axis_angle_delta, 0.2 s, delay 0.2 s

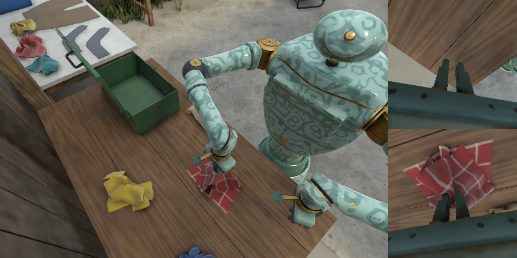R 503 -59 106, 1 0 -100, -3 -100 0, 12. L 432 219 129, -1 1 -100, -87 -50 1, 14. Base. Camera 789 175 863, -36 -47 -81, -78 63 -2

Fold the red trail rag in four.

right position: -0.4 -1.7 4.5; rotation: -0.42 0.91 0.01 0.2; gripper: 0.6
left position: 0.0 0.0 0.0
